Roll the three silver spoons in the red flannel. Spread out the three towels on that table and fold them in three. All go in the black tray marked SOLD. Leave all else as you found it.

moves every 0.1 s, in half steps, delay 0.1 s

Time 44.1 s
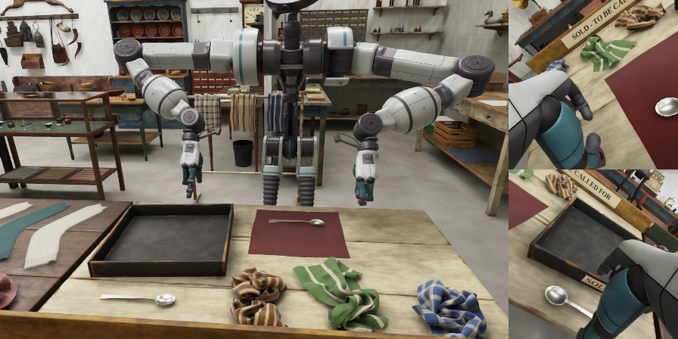C521 R442628542500600498490498401084t522487652i521629653m509553595e367516633 L586627505499600500511500599013t524465634i526418635m508446593e694534565

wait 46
Rt500505502i500491502
Rt500509502i500487502
R500502500t500511501i500485501
R498502501498500501500t500511500i500488500
R498502501t500510500i500490500
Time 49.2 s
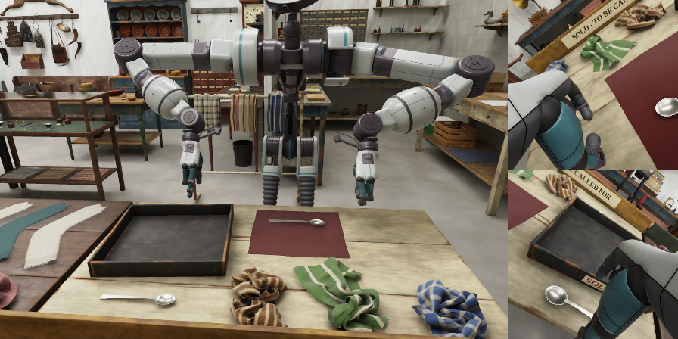C521 R442628542500600498490498401070t521495654i521616655m509554593e367516633 L586627505499600500511500599013t524465634i526418635m508446593e694534565

R498502501t500510500i500490497
R499502498497502499500t500510500i501489492
R499502498t500509497i502489486
R498502501t501510492i503490484
R498502501498500501500t502510486i502491489
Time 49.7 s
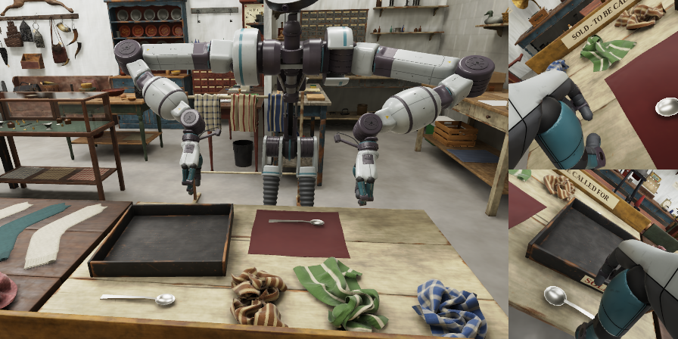C521 R441628541500600496489496401045t521510653i523598647m509554593e367517634 L586627505499600500511500599013t524465634i526418635m508446593e694534565

R498504501t502510483i501491494
Rt501508487i501490498
R498502501498502501500t501508493i501494500
R498502501t500509498i500495500
R498504501497500499500t500509499i500497500
